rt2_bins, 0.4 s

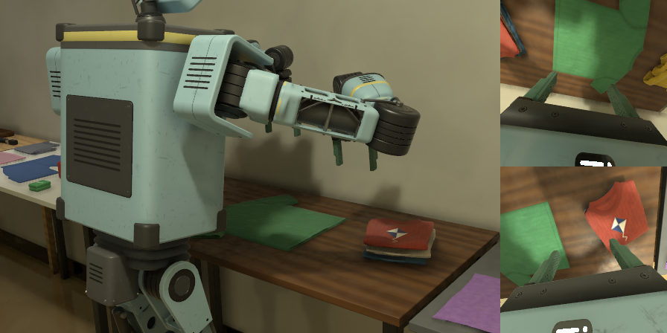R 443 -277 1007, 14 0 -99, 0 -100 0, 93. L 453 -24 1070, 5 0 -100, 0 100 0, 95. Base. Camera -862 -1069 1408, 72 65 -26, 66 -75 -5

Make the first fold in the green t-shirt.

0 160 167 119 128 123 130 82 173 164 104 128 106 128 82 128 128 128
